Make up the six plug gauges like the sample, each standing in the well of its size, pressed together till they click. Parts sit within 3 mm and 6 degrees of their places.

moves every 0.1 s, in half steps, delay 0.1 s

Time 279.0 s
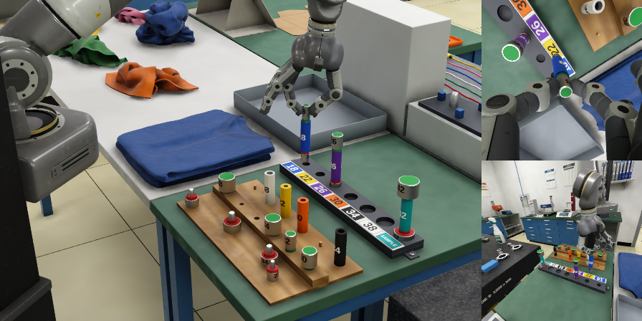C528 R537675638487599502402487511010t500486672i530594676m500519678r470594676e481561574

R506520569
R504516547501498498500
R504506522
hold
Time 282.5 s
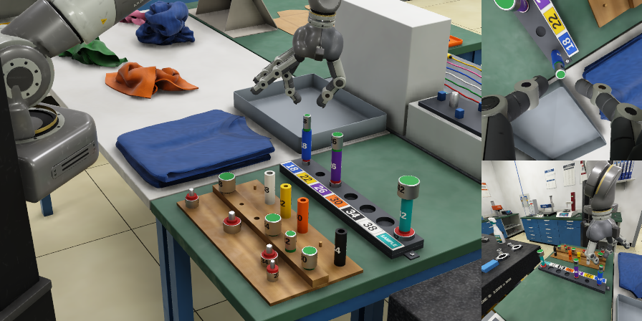C528 R538673651488599502401488510034t500470676i530624657m500528678r470624657e482570584

R487508413
R484520399
R484528397
R484530397499500502500
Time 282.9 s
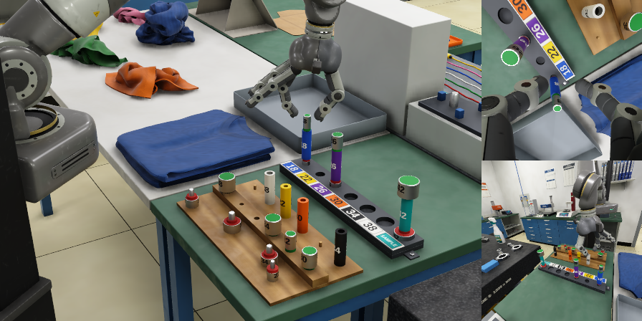C528 R535675631488599502401488510035t500470676i530625657m500528678r470625657e481559573

R484532397
R484534399
R484534399
R485536398
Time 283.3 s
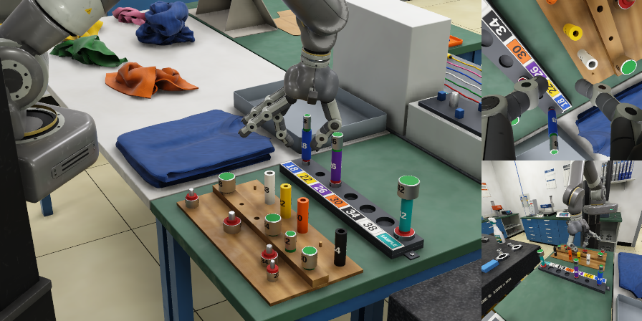C528 R531683609488599502401488510035t500470676i530625657m500528678r470625657e480552560

R484536399
R482538398
R484538399
R484538399
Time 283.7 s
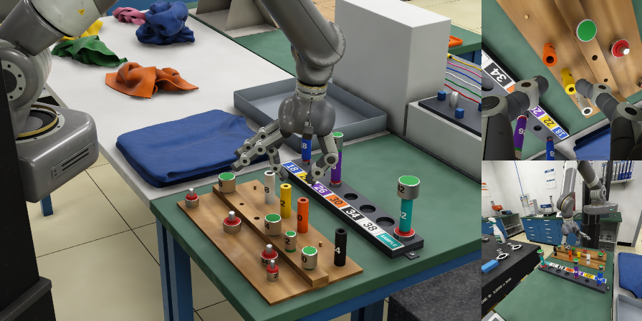C528 R528691586488599502401488510035t500470676i530625657m500528678r470625657e480550549

R486538401
R485536405
R487530423
R491520446e506508463
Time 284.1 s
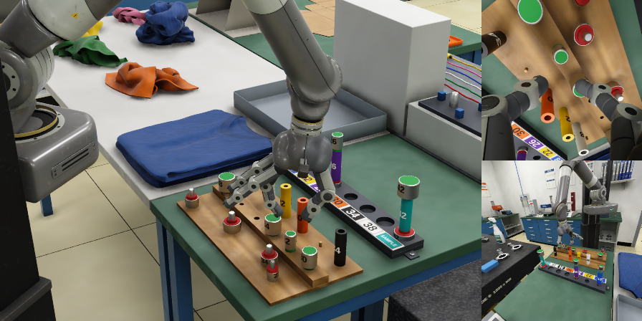C528 R524699565488599502401488510035t500470676i530625657m500528678r470625657e482550538

R495510472e504506476
R498504492e502502494
Re502502501
hold
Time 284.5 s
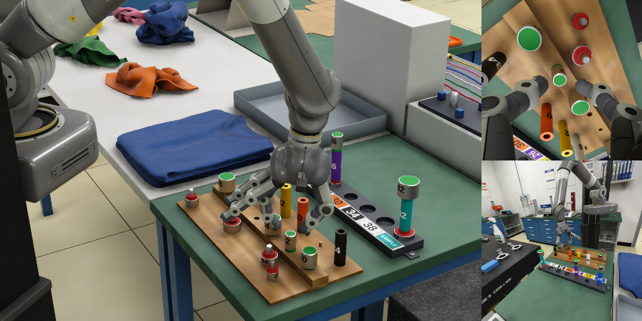C528 R524701559488599502401488510035t500470676i530625657m500528678r470625657e482551533

R500502500t500504500m500497500
R500514500498500499500t500505500m500496500
R502528501
R502530501t500505500m500496500
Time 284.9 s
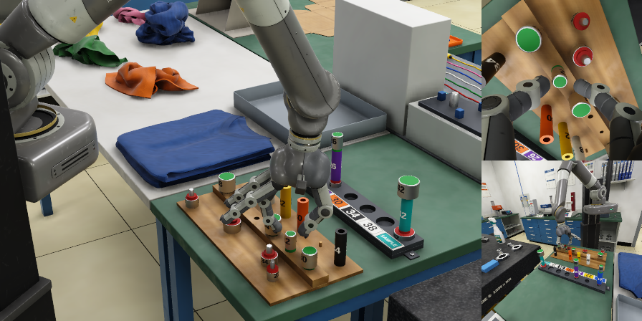C528 R524704560488599501401488510029t500473676i530625657m500525678r470625657e483552533

R500526500t500505500m500496500
Rt500505500
Rt500505500m500496500
Rt500499500m500496500
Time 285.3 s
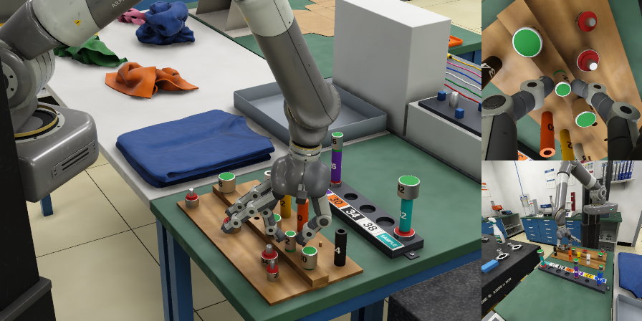C528 R524708560488599501401488510020t500478676i530625657m500522678r470625657e486556534

Rt500507498i500499501m500489497r500499501
R500498500t500522490i500495505m500467484r500494505
R500476500t500536480i500493506m500451468r500493506
R500450500t500539477i500493506m500447463r500492506
R498426506t500539477i500492506r500492506
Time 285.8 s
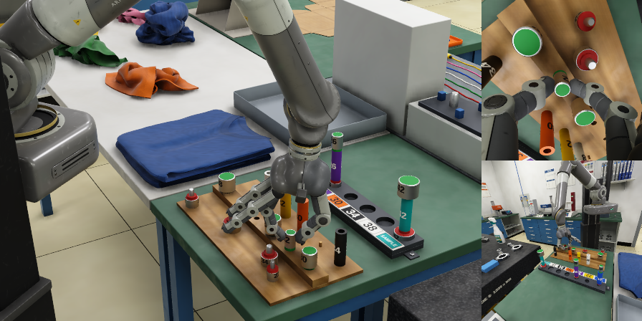C528 R524706560488599501401488510015t500480675i530621660m500518677r470620661e485554534

R500416517t500538478i500492506m500447463r500492506
R500426546i500492506r500492505
R497444575500500500500i500492505r500492505
R497464593498500499500i500492505r500492505
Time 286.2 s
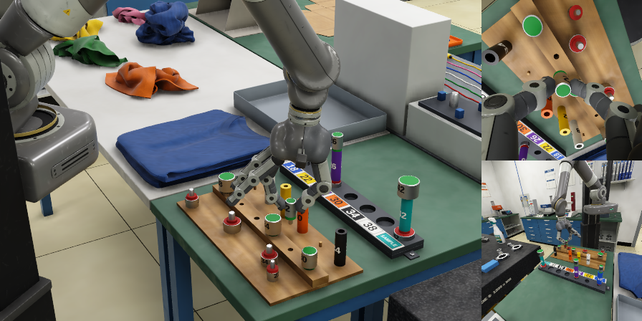C528 R524690564489599501401488510014t500481675i530612667m500519677r470611668e476544535

R497478600i500493504r500492505
R498488598i500493504r500492505
R499494594501500498500i500494503r500493504
R498498577
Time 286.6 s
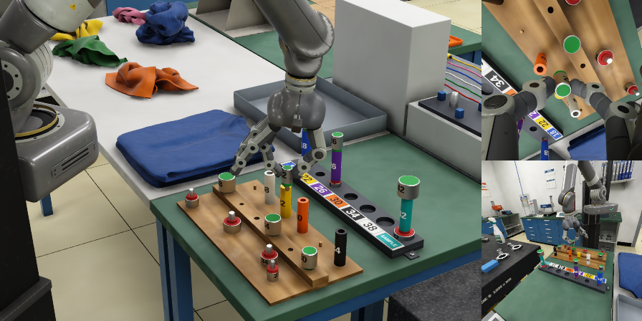C528 R523684586489599500401489510014t500481675i530603673m500519677r470601673e475544545

R497500554i500496502
R499502526
R500500507i500497501r500499500
hold
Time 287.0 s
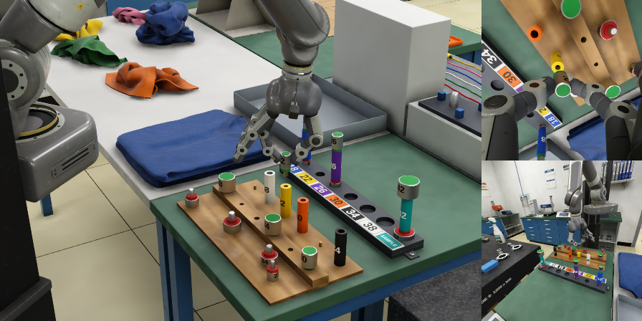C528 R523684598490599500401490510014t500481675i530598675m500519677r470597676e477546552

hold
R501516498i500498501r500498500
R503532499
R503532499
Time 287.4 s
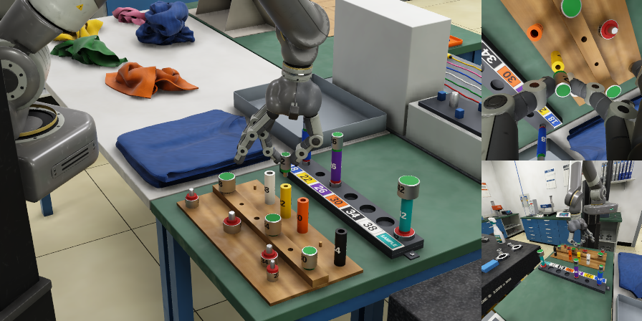C528 R523685598490599501401490510014t500481675i530596676m500519677r470596676e477546552

R500524500
R498526499
R500532500
R500534500
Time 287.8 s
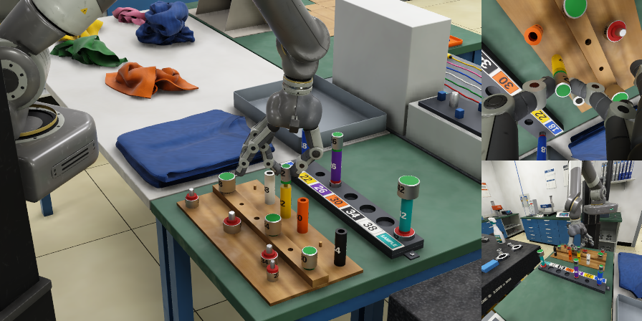C528 R523692598490599501401490510014t500481675i530594677m500519677r470594676e480550553

R500532500
R498534499
hold
hold
